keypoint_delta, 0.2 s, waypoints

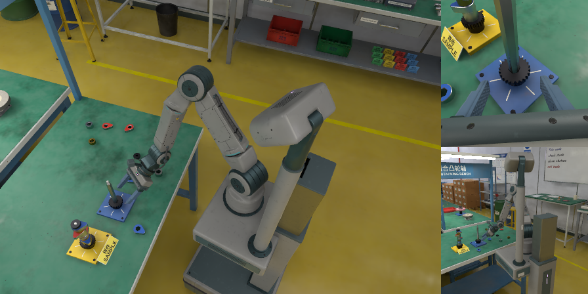R -320 1158 655, -63 63 -45, -58 0 81, 74. Base. Camera 1221, 4 79 62, 100 -6 0

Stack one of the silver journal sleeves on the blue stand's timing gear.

R539492537500498499500499499 B500500500
